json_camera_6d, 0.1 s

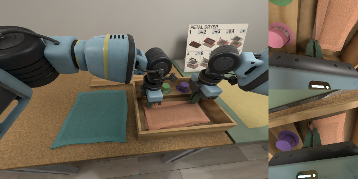R 278 52 428, 0 70 71, 9 71 -70, 5. L 68 70 411, 1 71 70, 9 70 -71, 4. Base. Head 0 45. Camera 378, 0 -71 -71
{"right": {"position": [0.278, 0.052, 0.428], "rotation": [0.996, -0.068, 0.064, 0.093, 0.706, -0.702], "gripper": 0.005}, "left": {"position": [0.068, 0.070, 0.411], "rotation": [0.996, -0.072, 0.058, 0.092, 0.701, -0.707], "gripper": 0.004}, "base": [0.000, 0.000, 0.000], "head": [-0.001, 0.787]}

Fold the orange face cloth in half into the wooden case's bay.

{"right": {"position": [0.279, 0.051, 0.430], "rotation": [0.996, -0.068, 0.064, 0.093, 0.706, -0.702], "gripper": 0.015}, "left": {"position": [0.067, 0.068, 0.412], "rotation": [0.996, -0.072, 0.058, 0.092, 0.701, -0.707], "gripper": 0.014}, "base": [0.000, 0.000, 0.000], "head": [-0.002, 0.787]}
